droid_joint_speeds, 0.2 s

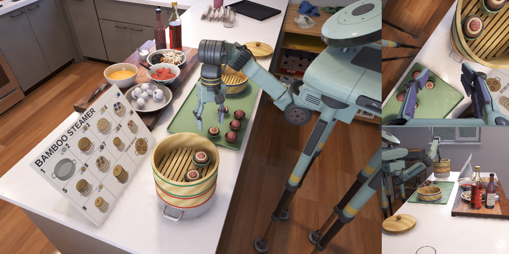R joints -15 120 -65 84 -56 109 -35, 396 433 218, -10 8 -99, 51 86 1, 70. Torso joints 599. Base. Camera 11 974 809, 48 -55 -68, -75 -66 0

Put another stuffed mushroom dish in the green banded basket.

[0.64, -0.25, 0.26, 0.68, 0.04, 0.02, -0.17, 0.42, 0.000, 0.000, 0.000, 0.00]
